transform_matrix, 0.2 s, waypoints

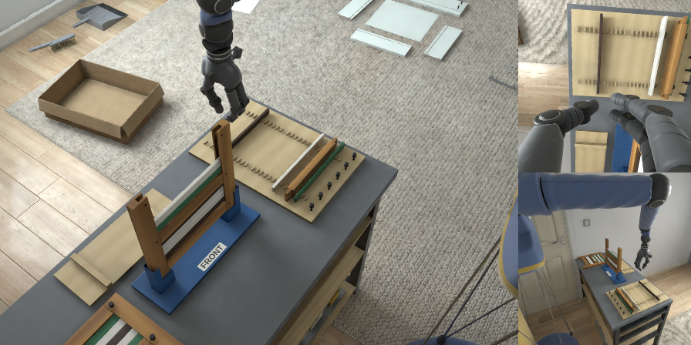R 881 -146 208, -1 0 -100, -99 13 1, 18, tips 0 -21 177, 15 19 178, -15 19 178. Base. Camera 262 712 1189, 33 -55 -76, -87 -49 -2
matrix: -0.126 -0.992 -0.005 0.881 -0.992 0.126 -0.001 -0.146 0.001 0.005 -1.000 0.208; gripper: 0.018; thumb: 0.000 -0.021 0.177; index: 0.015 0.019 0.178; middle: -0.015 0.019 0.178
base: 0.000 0.000 0.000

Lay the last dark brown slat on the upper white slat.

matrix: -0.126 -0.992 -0.002 0.883 -0.992 0.126 -0.002 -0.186 0.002 0.002 -1.000 0.171; middle: -0.015 0.019 0.177
